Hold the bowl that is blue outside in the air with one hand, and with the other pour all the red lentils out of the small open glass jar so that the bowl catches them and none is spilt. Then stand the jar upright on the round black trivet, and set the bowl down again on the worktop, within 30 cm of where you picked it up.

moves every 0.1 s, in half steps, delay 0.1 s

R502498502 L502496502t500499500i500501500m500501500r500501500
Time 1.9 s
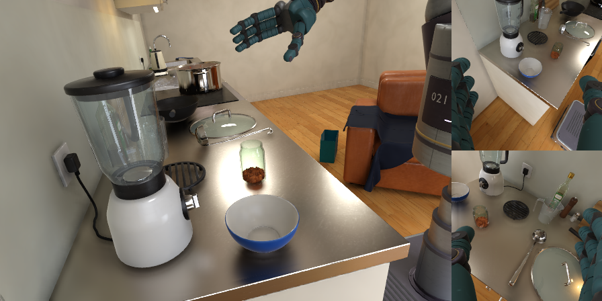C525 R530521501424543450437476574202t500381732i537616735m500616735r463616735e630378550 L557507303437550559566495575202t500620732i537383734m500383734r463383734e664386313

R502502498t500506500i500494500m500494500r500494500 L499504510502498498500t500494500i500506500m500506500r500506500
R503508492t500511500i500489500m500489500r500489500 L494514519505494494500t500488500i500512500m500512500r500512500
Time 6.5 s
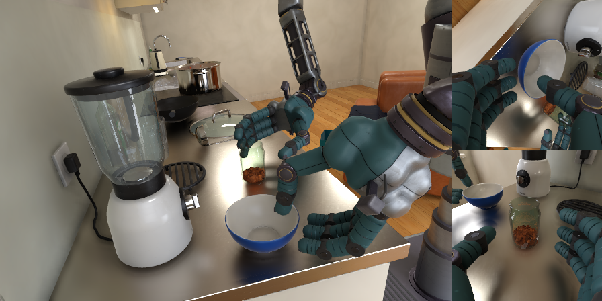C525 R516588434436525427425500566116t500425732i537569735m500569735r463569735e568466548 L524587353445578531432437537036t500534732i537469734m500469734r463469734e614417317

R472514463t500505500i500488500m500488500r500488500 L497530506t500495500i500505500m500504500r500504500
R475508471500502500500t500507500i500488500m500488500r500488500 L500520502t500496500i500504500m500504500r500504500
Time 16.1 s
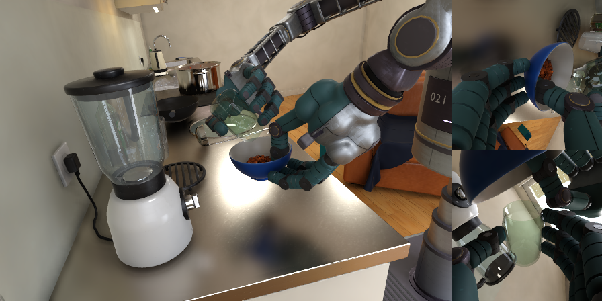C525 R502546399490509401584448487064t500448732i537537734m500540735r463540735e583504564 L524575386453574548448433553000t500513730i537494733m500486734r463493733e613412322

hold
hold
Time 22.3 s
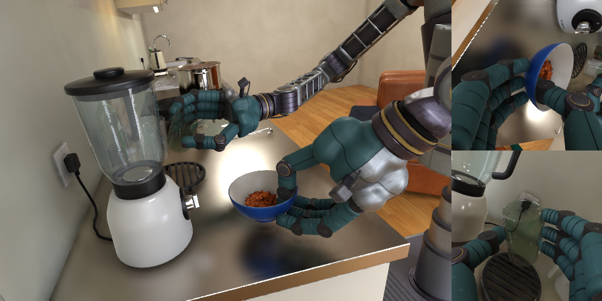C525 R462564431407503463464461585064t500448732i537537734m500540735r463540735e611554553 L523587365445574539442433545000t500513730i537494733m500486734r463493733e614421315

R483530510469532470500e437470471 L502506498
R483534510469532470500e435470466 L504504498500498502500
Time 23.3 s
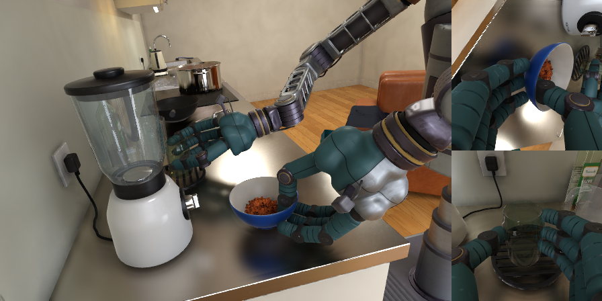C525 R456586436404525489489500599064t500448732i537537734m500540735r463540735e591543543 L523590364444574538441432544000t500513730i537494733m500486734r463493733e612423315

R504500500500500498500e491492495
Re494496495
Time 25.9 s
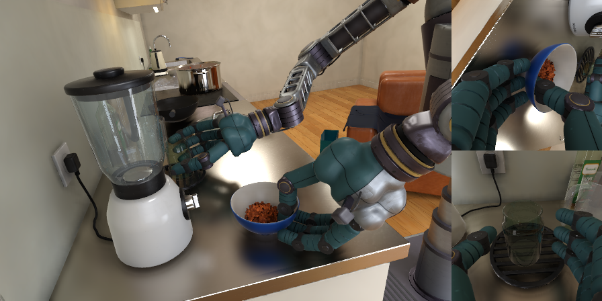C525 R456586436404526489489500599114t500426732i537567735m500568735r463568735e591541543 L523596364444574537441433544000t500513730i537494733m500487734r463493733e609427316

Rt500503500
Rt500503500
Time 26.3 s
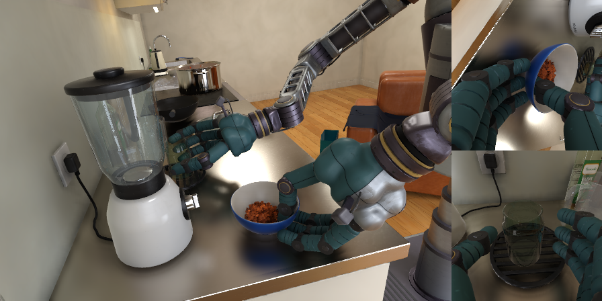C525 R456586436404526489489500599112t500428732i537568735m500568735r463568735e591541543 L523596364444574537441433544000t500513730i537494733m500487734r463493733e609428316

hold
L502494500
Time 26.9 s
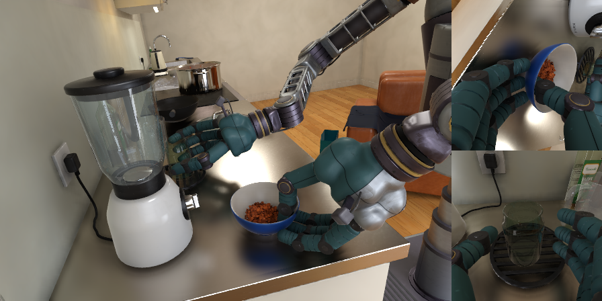C525 R456586436404526489489500599112t500428732i537568735m500568735r463568735e591541543 L523595364444574537441433544000t500513730i537494733m500486734r463493733e609427316

hold
hold
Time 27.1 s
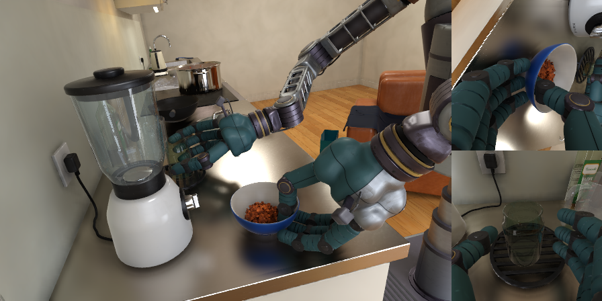C525 R456586436404526489489500599112t500428732i537568735m500568735r463568735e591541543 L523595364444574537441433544000t500513730i537495733m500487734r463493733e609427316

hold
hold
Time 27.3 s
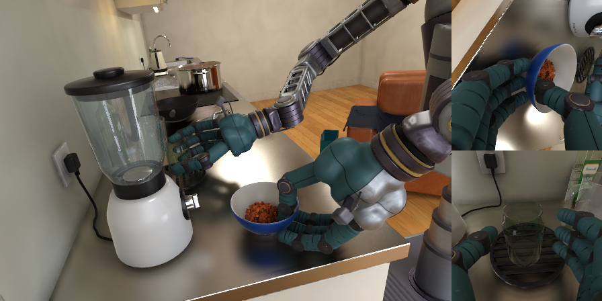C525 R456586436404526489489500599112t500428732i537568735m500568735r463568735e591541543 L523595364444574537441433544000t500513730i537495733m500487734r463493733e609427316

R512494501t500495500i500506500m500506500r500506500e494492501 L502496500500500500500t500492497m500511495
R522494503t500489500i500512500m500512500r500512500e489482507 Lt500499500i500501500m500501500r500501500
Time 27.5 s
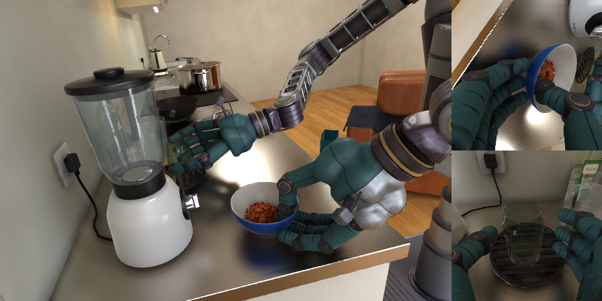C525 R457586436404526489489500599113t500428732i537569735m500569735r463569735e590541544 L523595364444574537441433545000t500513730i537495733m500486734r463493733e609427316

R536488504t500484500i500516500m500516500r500516500e484470514 Lt500501500i500499500m500499500r500499500
R544484505t500485500i500514500m500514500r500514500e480458518 L506494501t500501500i500498500m500499500r500498500
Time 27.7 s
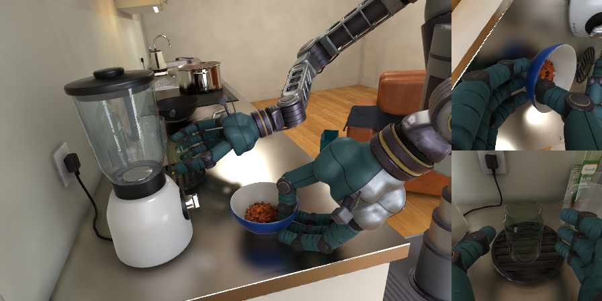C525 R460585437404525489489501599131t500419732i537579735m500579735r463579735e589538546 L522595364444574537441433545002t500515731i537495734m500485734r463492734e609427316

R556474506e479452522 L508486499t500501499i500497500m500498500r500497500
R562468507 L513472495t500502499i500496500m500497500r500497500
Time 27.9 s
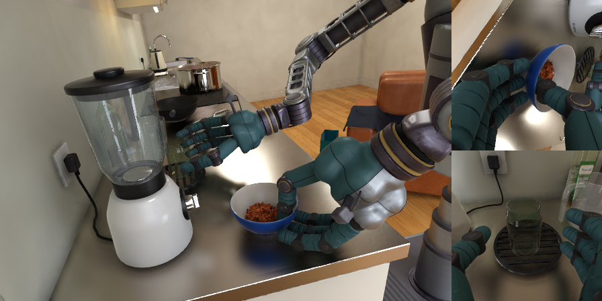C525 R465583437404525489488501599146t500412732i537586735m500586735r463586735e588533549 L523595364444574537441433545004t500516731i537493734m500484734r463491734e610426316

R566462508 L517454490t500510500i500491500m500491500r500488501
R565456510 L524440487t500518501i500478501m500487499r500483501
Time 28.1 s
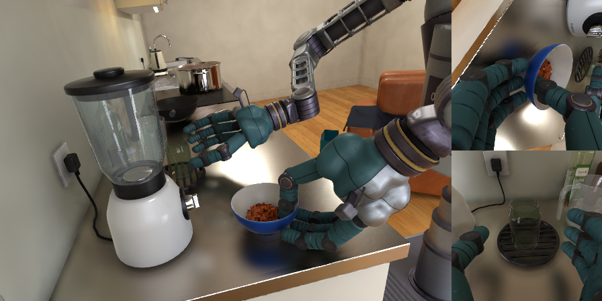C525 R472580438404525488488501599148t500410732i537587735m500587735r463587735e588531552 L524591362444574537441433544010t500519731i537489734m500481734r463487734e612423315

R560452507 L530426481t500524500i500480499m500482500r500485499
R551454508 L537420478t500522500i500478500m500486499r500478499
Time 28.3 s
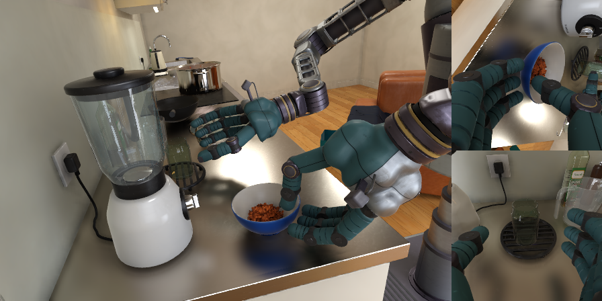C525 R479575439404526488488500599149t500410732i537587735m500587735r463587735e590529555 L527584360444574537441433544033t500532731i537474734m500471734r463475734e617416315

R542456505 L537422476t500512500i500485500m500487500r500484500
R536458504e505496509 L535432478500502500500m500494500r500489501
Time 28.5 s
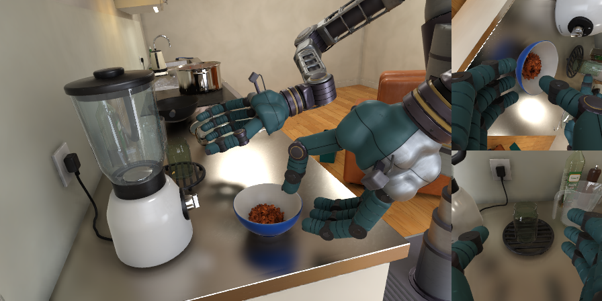C525 R483571439404526488488501599149t500410732i537587735m500587735r463587735e590528557 L531575358444574536440433545052t500543731i537464734m500462734r463463734e624409314

R530462503e503496506 L530442481t500500501i500496501
R526466505e501496506 L528452485m500500501
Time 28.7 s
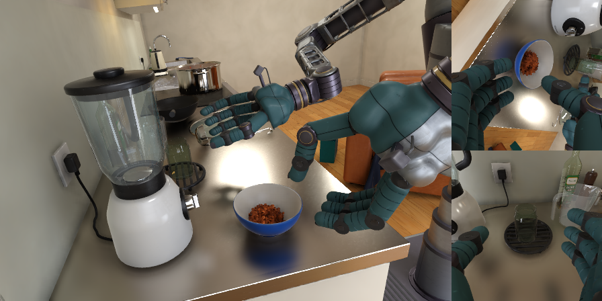C525 R486567439404526489488500599149t500410732i537587735m500587735r463587735e591527558 L534569355444574536441433545056t500543732i537460734m500460734r463460734e630403315

R520472504e500496504 L523462489
R516478504e500498502 L519470490
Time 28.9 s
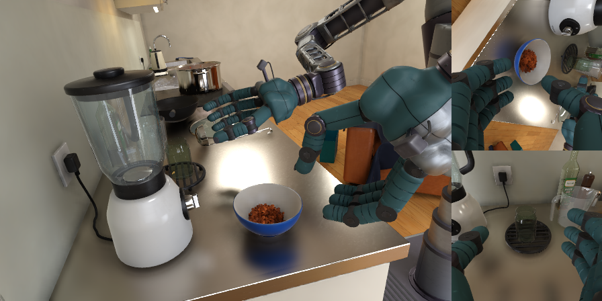C525 R488564440404526489488500599149t500410732i537587735m500587735r463587735e591526559 L537565354444574536441433545056t500543732i537460735m500459735r463460734e633400315

R510486501e500500498 L511482495
Re498502498
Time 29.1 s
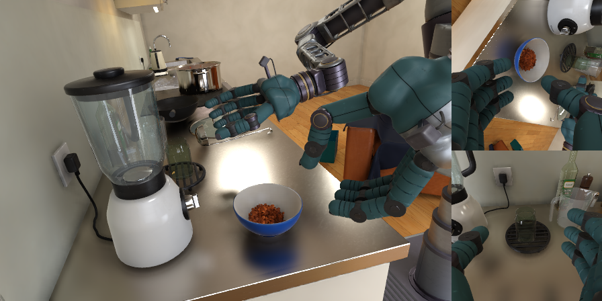C525 R490563440404526489488500599149t500410732i537587735m500587735r463587735e591526559 L538563353444574536441433545055t500543732i537460735m500460735r463460734e635398315

hold
hold
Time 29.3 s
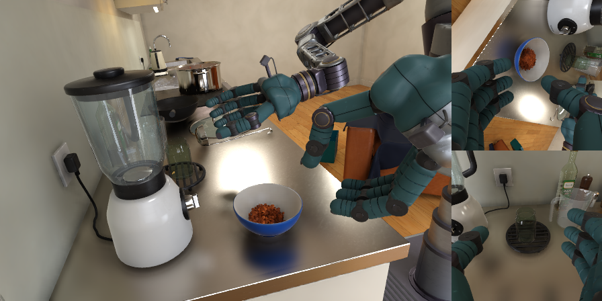C525 R489563440404526489488500599149t500410732i537587735m500587735r463587735e591526559 L538564353444574537441433545055t500543732i537460735m500460735r463460734e635399315

R502494502 L502494502
hold
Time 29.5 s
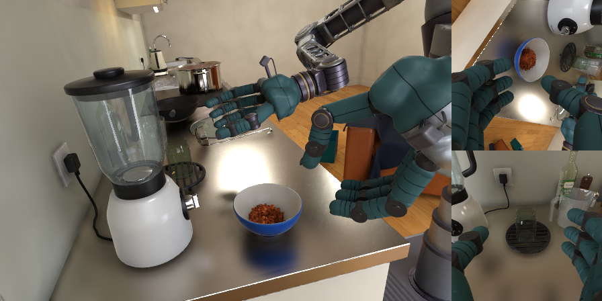C525 R489563440404526489489500599149t500410732i537587735m500587735r463587735e591526559 L538563353444574537441433545055t500543732i537460735m500460735r463460734e635399315

hold
hold
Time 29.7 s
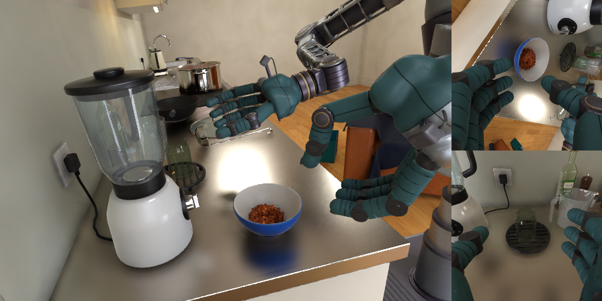C525 R490563440404526489489500599149t500410732i537587735m500587735r463587735e591526559 L538563353444574537441433545055t500543732i537460735m500460735r463460734e635399315

hold
hold
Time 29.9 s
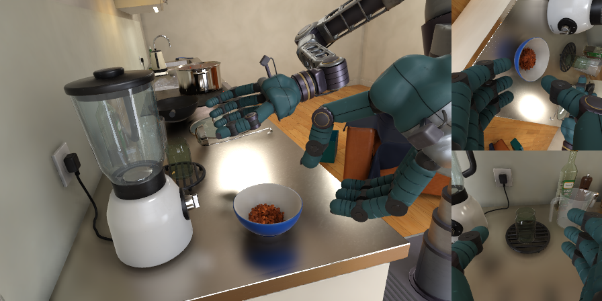C525 R489563440404526489489500599149t500410732i537587735m500587735r463587735e591526559 L538563353444574537441433545055t500543732i537460735m500460735r463460734e635399315

hold
hold
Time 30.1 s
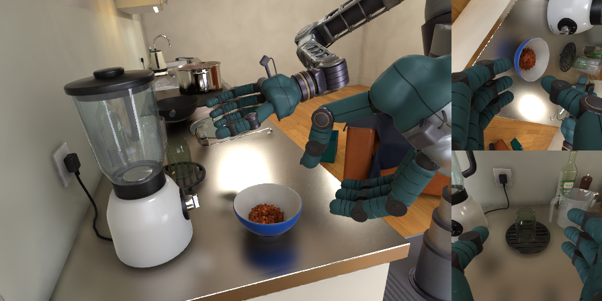C525 R489563440404526489489500599149t500410732i537587735m500587735r463587735e591526559 L538563353444574537441433545055t500543732i537460735m500460735r463460734e635399315

hold
hold
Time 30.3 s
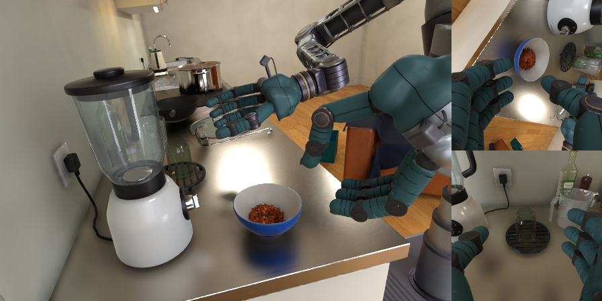C525 R489563440404526489489500599149t500410732i537587735m500587735r463587735e591526559 L538563353444574537441433545055t500543732i537460735m500460735r463460734e635399315

hold
hold
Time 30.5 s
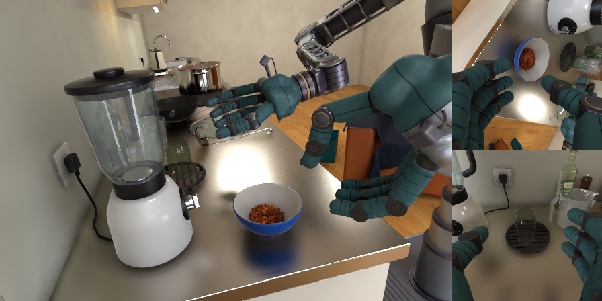C525 R489563440404526489489500599149t500410732i537587735m500587735r463587735e591526559 L538563353444574537441433545055t500543732i537460735m500460735r463460734e635399315

done
